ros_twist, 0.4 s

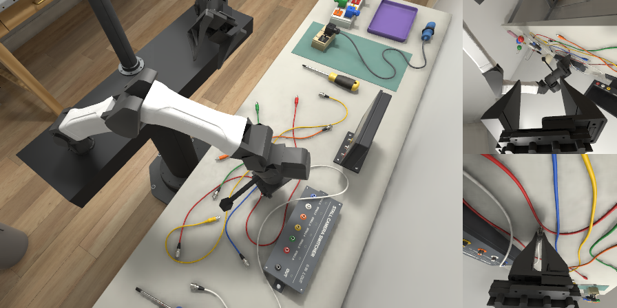R 563 -105 814, 20 28 -94, -90 43 -7, 10. L 250 65 982, 53 -79 -31, 53 60 -60, 75. Camera 653 -348 1511, -30 36 -88, 81 58 -4

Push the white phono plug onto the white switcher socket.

right_twist: {linear: {x: -0.001, y: 0.000, z: 0.015}, angular: {x: 0.00, y: 0.01, z: 0.00}}
right_gripper: {position: 0.000}
left_twist: {linear: {x: 0.000, y: 0.000, z: 0.000}, angular: {x: 0.00, y: 0.00, z: 0.00}}
left_gripper: {position: 0.075}
